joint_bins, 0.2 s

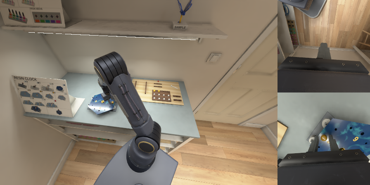R joints -19 38 -41 99 6 45 -3, 467 -300 52, 0 0 -100, 27 96 0, 32. L joints 61 -33 12 120 -6 76 -21, 171 380 251, 1 0 -100, -48 88 0, 0. Torso joints 534. Base. Head -54 49. Camera 18 -63 686, 39 -53 -75, -81 -59 0

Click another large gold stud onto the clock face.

125 122 125 128 125 134 129 73 128 128 128 128 128 128 128 0 128 128 128 128 128 128
